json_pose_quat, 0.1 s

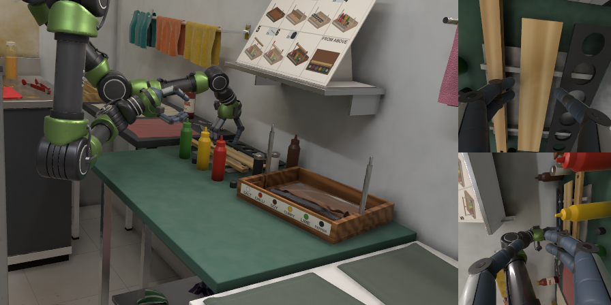R 480 -2 205, 99 0 -14, -14 0 -99, 34, tips 0 -26 146, 12 24 147, -12 25 146. L 709 82 53, -1 0 -100, 100 3 -1, 63, tips 0 41 146, 12 -39 147, -12 -39 146. Base. Camera -253 -1380 532, 53 80 -28, 84 -53 10
{"right": {"position": [0.480, -0.002, 0.205], "rotation": [0.463, -0.532, 0.534, -0.466], "gripper": 0.034, "thumb": [0.000, -0.026, 0.146], "index": [0.012, 0.024, 0.147], "middle": [-0.012, 0.025, 0.146]}, "left": {"position": [0.709, 0.082, 0.053], "rotation": [0.004, -0.695, -0.719, 0.006], "gripper": 0.063, "thumb": [0.000, 0.041, 0.146], "index": [0.012, -0.039, 0.147], "middle": [-0.012, -0.039, 0.146]}, "base": [0.000, 0.000, 0.000]}

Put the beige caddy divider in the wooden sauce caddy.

{"right": {"middle": [-0.012, 0.025, 0.147]}, "left": {"position": [0.709, 0.075, 0.049], "thumb": [0.000, 0.040, 0.146]}}
